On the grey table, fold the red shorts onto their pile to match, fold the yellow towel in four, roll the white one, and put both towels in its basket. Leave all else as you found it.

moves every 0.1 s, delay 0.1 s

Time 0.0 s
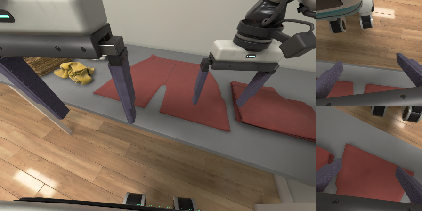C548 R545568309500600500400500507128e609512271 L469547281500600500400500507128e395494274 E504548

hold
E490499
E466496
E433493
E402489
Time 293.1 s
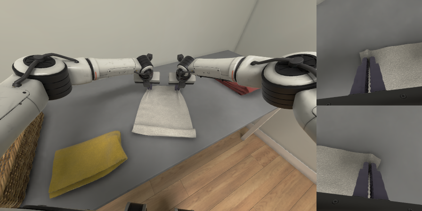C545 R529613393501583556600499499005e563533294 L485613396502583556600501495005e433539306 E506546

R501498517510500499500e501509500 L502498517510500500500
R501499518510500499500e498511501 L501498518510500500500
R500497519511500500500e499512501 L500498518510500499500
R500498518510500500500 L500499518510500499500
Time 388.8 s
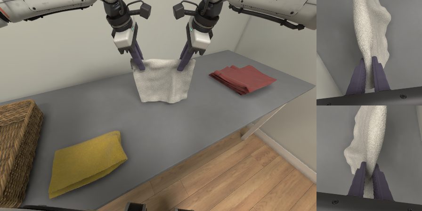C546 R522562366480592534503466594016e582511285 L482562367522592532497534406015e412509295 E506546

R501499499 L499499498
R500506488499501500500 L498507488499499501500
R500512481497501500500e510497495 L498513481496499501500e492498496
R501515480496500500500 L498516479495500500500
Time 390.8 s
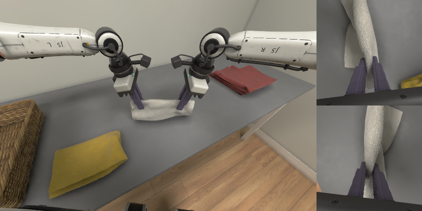C546 R522593332480598508503492600016e595521282 L481593333521597506497507400015e401518293 E506546

R501522485491500500500 L499522485490500501500
R500522487490500500500 L499522487489500500500
R500521489488501500500 L499521489489500500500
R501518491488501500500e490511507 L499518491489500501500
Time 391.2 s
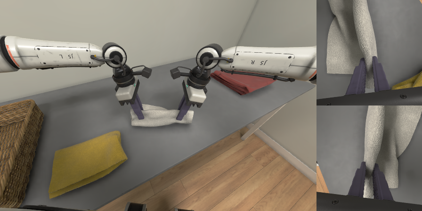C546 R521603326479598495503505600016e595526284 L481603327521597492497493400015e402523295 E506546

R501515493490500500500 L499515493490500501500
R501512495492500500500 L499512495492499501500
R500509496494500500500 L499509497495499501500
L500505498497500501500
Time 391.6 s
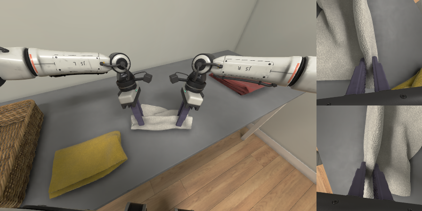C546 R521609322479596481503520598016e591531286 L481609324521595478497478402015e406529298 E506546

hold
R501501500
L499500500500500500500
R501500500 L499499500
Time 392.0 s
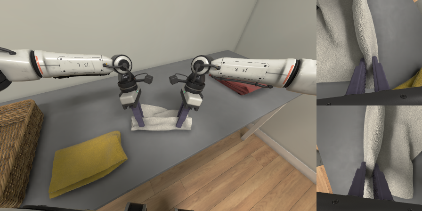C546 R521611322479595479503522597016e590532287 L481611323520595476497476403015e407530298 E506546

R501495502501500500500 L499495502501500500500
R501490505502500500500 L499491505503500500500
R501485508504500499500 L499485508505500500500
R501481510506500499500 L500481510507500500500
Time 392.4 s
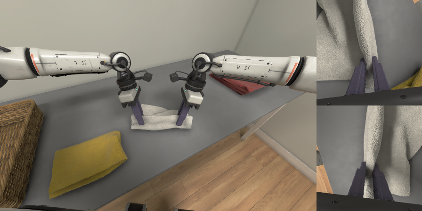C546 R521608324479596481503520598016e591531286 L481608325521596479497479402015e406528298 E506546

R501477513507500500500 L500477513508500501500
R501474516508500500500 L500474516509500501500e500482496
R501473517509500499500 L500473517509500500500e499482495
R501473518509500499500 L499474518509500500500
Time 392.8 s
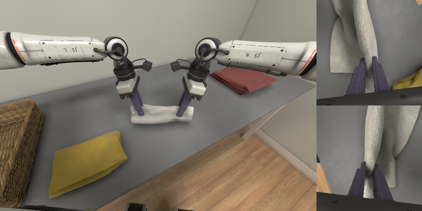C546 R522597330479597492503509600015e591525285 L481597331520598492497492400015e405522296 E506546

R501474520509500500500 L499475520509500500500
R501475521509500500500 L500475521509500500500
R501475521509500499500 L500475521508499500500
R501476521508500499500 L500476521508499500500
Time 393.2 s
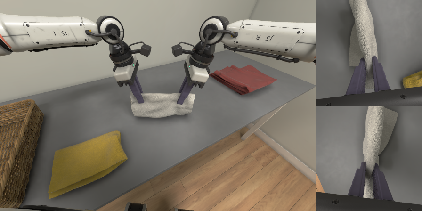C546 R522586338479598505503496600015e591520284 L481586339521598504497505400015e405517294 E506546

R501476522508500499500 L500476522508500500500
R502476523508500500500e495487498 L501477522508500500500
R502477524508500500500 L500478523508500500500
R501478524508500499500 L500478525508500500500
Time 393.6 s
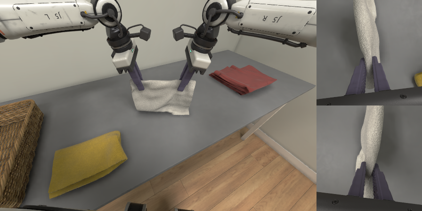C546 R522576348479597515503485599015e589515284 L482576349522596515497516401014e406513294 E506546

R501480526509500499500 L500480526508500500500
R501481527509500500500 L500481527509500500500
R501482529510500500500 L500483529510500500500e507492500
R501484531511500499500 L501485531511499500500
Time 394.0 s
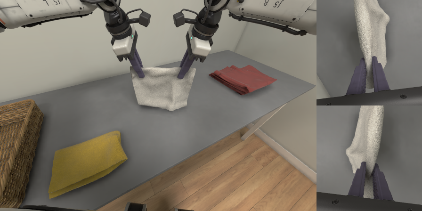C546 R522566361480594529503471596015e584512284 L482566362522593528497530405014e410510294 E506546

R502488532512500499500 L501488532511499500506
R502490533512500500500 L500490533512500500500
R501492533512500500500 L501492533512500500500
R501493531512500499500 L500494531511500500500
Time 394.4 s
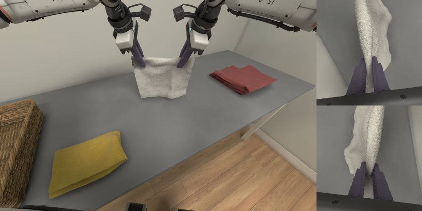C546 R523562374480588543502456590015e581512286 L482561376522587543497545411013e413509295 E506546

R501502519 L500503518507500500500
R500512504 L500512503
R500518490498501500500 L499518490498500500500
R500519480494500501500 L499520480494500500500
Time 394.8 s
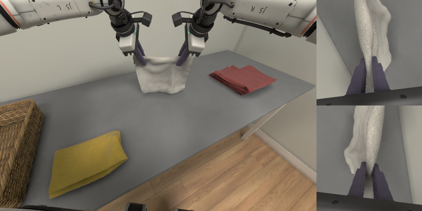C546 R523565378481586548502452587015e581514286 L482564379522585547497549413014e413511296 E506546

R500516473492500500500 L499517473492500501500
R500512470491500500500 L499512470491500501500
R500509470491500500500 L498508470491500500500
R499507472492500500500 L498507473492500500500
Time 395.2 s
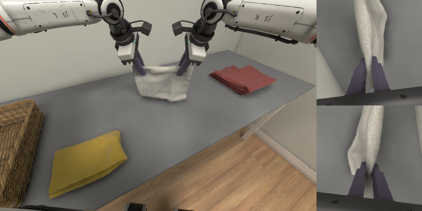C546 R523572365480591537503463593015e586515285 L482571366522591536497537407014e408512295 E506546

R499506476493500500500 L499507476493500501500e496497497
R500505480493500500500 L499505480494500501500e498495497
R501503485495500500500 L499503485495500500500
R500502489496500500500e501496498 L499502489496500500500
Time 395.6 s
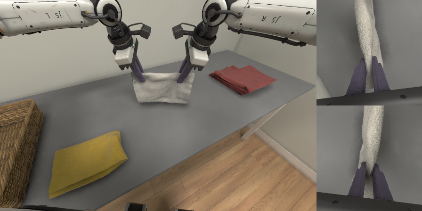C546 R522574357480594529503471596015e588514284 L482573358522593529497530405014e407511294 E506546

R500501494 L499501494
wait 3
L500500500
hold
hold
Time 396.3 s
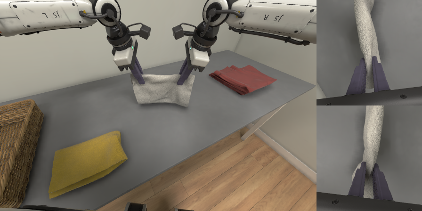C546 R522574354480594527503473596015e589513283 L482574355522594527497528404014e406511293 E506546

hold
R500502496 L500503497499500500500
R500505492499500500500 L499506492498500501500
R500508488497500500500 L499508488497499501500
R500510485496500500500 L500510486497499500500
